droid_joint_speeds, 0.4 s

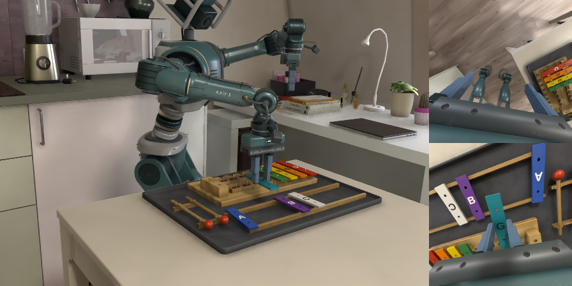R joints 43 97 -53 100 93 -80 56, 337 -539 933, -1 -1 -100, -79 -62 1, 26. L joints 105 14 -80 90 -75 103 -100, 417 2 1113, 0 0 -100, 0 -100 0, 110. Torso joints 391. Base. Camera 369 -1697 1334, -13 96 -26, 99 14 2

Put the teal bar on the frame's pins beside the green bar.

[-0.01, -0.13, 0.11, 0.68, -0.17, -0.10, 0.68, 0.84, 0.00, 0.00, 0.00, 0.00, 0.00, 0.00, 0.00, 0.00, 0.000, 0.000, 0.000, 0.000]
